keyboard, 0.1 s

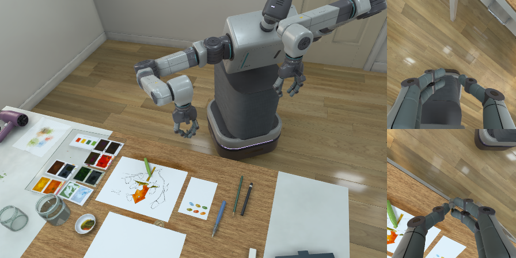R -92 796 705, 0 100 0, 95 0 30, 2, tips 0 -11 146, 12 12 147, -12 6 145. L 313 712 822, 0 100 0, -97 0 -23, 24, tips 0 21 145, 12 -20 147, -12 -20 147. Camera 873, -6 74 67, 100 8 0

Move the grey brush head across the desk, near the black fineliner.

R> d2 r2 s2 x2
